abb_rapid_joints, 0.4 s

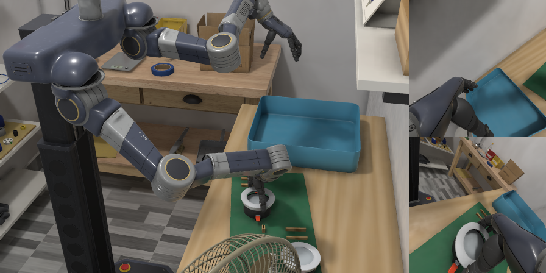R joints 13 62 -79 49 99 -75 -88, 505 -2 885, 1 0 -100, -42 91 0, 96, tips 15 -13 122, 21 102 125, 4 101 125, -12 96 121, -28 96 106. L joints -12 93 71 91 -57 -100 -71, 512 400 1181, 0 0 -100, -100 0 0, 96, tips 15 12 123, 21 -106 124, 4 -106 125, -13 -107 122, -28 -104 102. Torso joints 661. Base. Camera 650 -1193 1839, -21 82 -52, 97 23 -2
T_ROB_R: MoveAbsJ [13.1,62.0,-78.8,49.4,99.1,-74.9,-87.6], vmax, fine, tool0;
T_ROB_R: g_MoveTo 96.0;
T_ROB_R: Set_thumb [14.9,-13.3,121.9];
T_ROB_R: Set_index [21.4,102.4,124.7];
T_ROB_R: Set_middle [4.3,101.3,124.9];
T_ROB_R: Set_ring [-12.3,96.3,121.3];
T_ROB_R: Set_little [-27.7,95.8,106.2];
T_ROB_L: MoveAbsJ [-11.7,93.4,70.8,91.4,-57.0,-99.8,-71.3], vmax, fine, tool0;
T_ROB_L: g_MoveTo 96.0;
T_ROB_L: Set_thumb [15.1,12.0,123.1];
T_ROB_L: Set_index [21.1,-105.7,124.2];
T_ROB_L: Set_middle [4.0,-106.2,125.3];
T_ROB_L: Set_ring [-12.5,-106.9,121.5];
T_ROB_L: Set_little [-28.1,-104.4,102.2];
Set_torso [661.4];
Set_base [0.0,0.0,0.0];

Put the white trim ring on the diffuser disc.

T_ROB_R: MoveAbsJ [12.3,61.3,-78.8,48.1,98.5,-74.3,-88.4], vmax, fine, tool0;
T_ROB_R: g_MoveTo 84.1;
T_ROB_R: Set_thumb [14.5,1.6,126.1];
T_ROB_R: Set_index [21.1,91.2,126.3];
T_ROB_R: Set_middle [4.2,93.1,125.6];
T_ROB_R: Set_ring [-12.2,94.4,121.3];
T_ROB_R: Set_little [-27.7,92.8,108.2];
Set_base [0.1,0.0,0.0];
